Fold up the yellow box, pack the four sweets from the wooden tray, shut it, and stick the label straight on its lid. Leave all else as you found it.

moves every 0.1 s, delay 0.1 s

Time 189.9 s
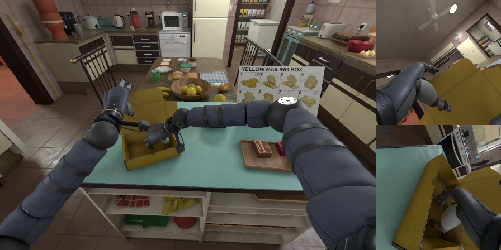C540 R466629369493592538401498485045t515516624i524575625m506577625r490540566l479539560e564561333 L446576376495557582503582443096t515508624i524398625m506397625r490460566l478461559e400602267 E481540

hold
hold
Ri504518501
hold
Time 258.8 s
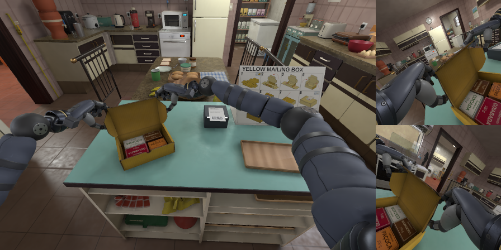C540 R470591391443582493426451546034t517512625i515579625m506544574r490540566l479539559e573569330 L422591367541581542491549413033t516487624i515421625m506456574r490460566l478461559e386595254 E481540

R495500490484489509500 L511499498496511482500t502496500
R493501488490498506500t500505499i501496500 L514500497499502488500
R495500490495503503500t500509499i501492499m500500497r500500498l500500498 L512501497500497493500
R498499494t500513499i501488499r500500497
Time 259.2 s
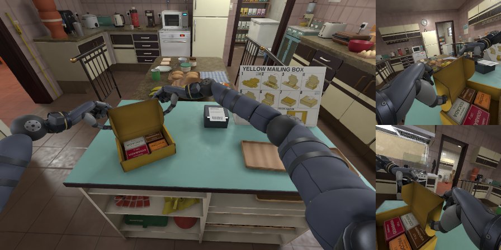C540 R468592387436573475427452548033t515513624i515577625m506544574r490540566l479539559e569574329 L427591366559573536494548413033t515486625i515421625m506456574r490460566l478461559e388598255 E481540

Rt501510499i501492499m500500497l501500497 L502499499
Rt501508500m500500497r500500497 Lt502496500
Rt501503500i501498500m500500497r500500497l501501498 Lt502495500
Rt500502500i500499500m500500497l500500498
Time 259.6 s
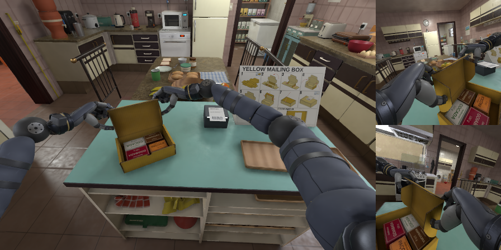C540 R468591386436573476427452549027t515517624i515574625m506544570r490540562l479540556e569574330 L427591366559572536494548413033t515487625i515421625m506456574r490460566l478461559e389599255 E481540

R502502492501498500500t500501500i500500501r500501499l500501499e506499499 L504501494500502502500
R504505482504495499500m500500501r500501500e514501496 L509505485502505504500
R506509476505494499500t501500500i501500500r500500501l500500501e517505494 L512508479503507504500
R506513475505493499500t502500500m500500503r500500502l500499502 L513511478503507504500
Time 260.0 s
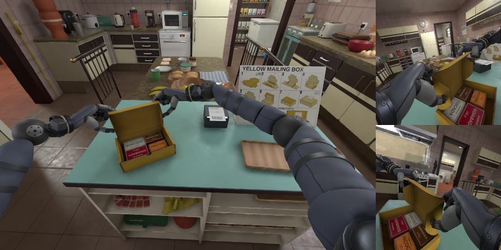C540 R470593380438574476424450542027t513517624i515575626m506544569r490541561l479540555e574574328 L430593361558574534486550414031t514485625i515421625m506456574r490460566l478461559e387600251 E481540

R506516478505493500500 L511515481503507504500
R506521481505494501500i499500500r500500502 L510520484503506503500t503497499
R505523485503496502500m500500501l500500501 L508522487503504502500
R505525488502497503500m500500501 L506523489504503500500t502499499
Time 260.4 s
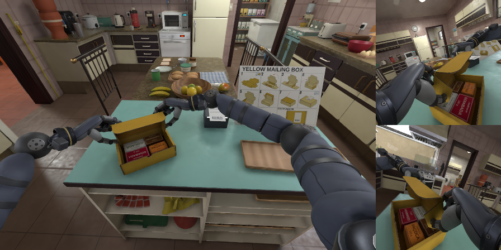C540 R473601372439575476422447532027t514518624i515575625m506544571r490541563l479539557e579580325 L435601353557575533477553419029t516483624i515421625m506456574r490460566l478461559e387605245 E481540

R504519492502498503500r500500501l500500501 L503518492503502499500t502500500
Rm500500501 Lt501501500
R500503500 L501502500t501502501
Lt501502501
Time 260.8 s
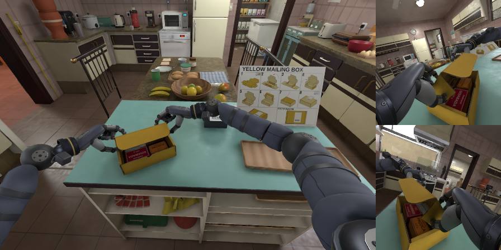C540 R474606370437574476422444529027t514517624i515576625m506544572r490541564l478539558e580584323 L435606351558574534476556421030t516484624i515421625m506456574r490460566l478461559e389608242 E481540

Ri501500500 Lt501502501
hold
R502503497501499503500 L501502496503500499500
R506506493502496508500 L501505489506501498500
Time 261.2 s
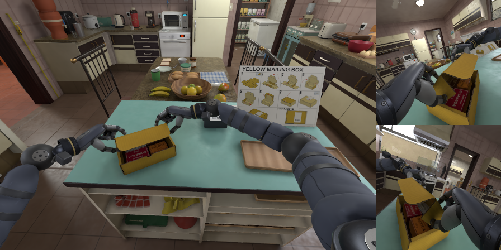C540 R474606370436573476423443529028t514517624i515576625m506544572r490541564l478539558e580585323 L436606351558573535476557422031t516485625i515421625m506456574r490460566l478461560e389609241 E481540

R509508492503495511500t501499500 L500507485509502496500t501501500
R509508495503495513500 L498508488513504494500
R507510498502497510500e493524490 L498510493511504495500
R503512500501499505500e493518492 L498513498t500502500
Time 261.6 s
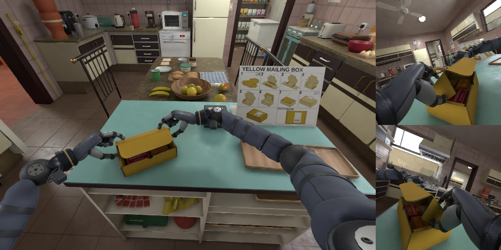C540 R477609368427563474432430521028t515517624i516577625m506544572r490541564l478539558e579595318 L435609346565563543477570433031t516485624i515421625m506456574r490460566l478461559e394616235 E481540

R501510501e495510496 L499510500
R499509500
R499502501t499495501 L500501502t497508501
R499492501 L500492502t497509501
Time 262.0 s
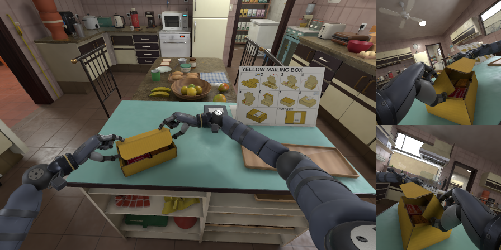C540 R477610368426562474433429521026t515521623i516579625m506544572r490541564l478539558e578597318 L435610346565562543477571433028t517481624i515420625m506456574r490460566l478461560e394617234 E481540

R502484503500504493500 L500489502t496510500i500502500
R505480504500509483500 L500492500i500501500
R507476501500514477500 Lt500499500
R507471495501517477500t500498500i499503500m500500502r500500502l500500501 L500499499t501496500
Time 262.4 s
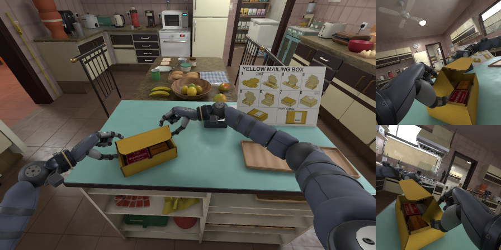C540 R480603369439577482422445530029t515516624i516576625m506544572r490541564l478539558e587584320 L435607346565563543477570433037t514490624i514420625m506456574r490460566l478461560e393616234 E481540

R506470491501516481500
R503482494500510490500
Ri500501500l501500501 Li501501500
R500501501
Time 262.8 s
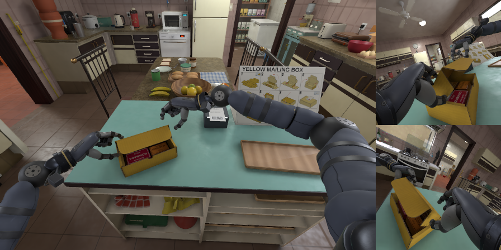C540 R482595367452587492419459542032t514514624i515579625m506544574r490541566l478539559e593569322 L435607346565563543477571433033t515486624i515420625m506456574r490460566l478461559e393616235 E481540

R500500501500500500500
hold
R500499499 Li500502501
R498497497500502497500
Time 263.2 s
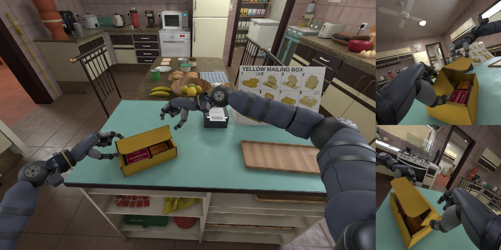C540 R482595367452587492419459542032t514514624i515579625m506544574r490541566l479539560e593569322 L435607346565563543477571433033t515486624i515420625m506456574r490460566l478461559e393616235 E481540

R495490491500509491500 L500500500
R491484485501514487500
R490481483502516485500e488473508
R490482484501517484500e481482511 L499501500i501502499
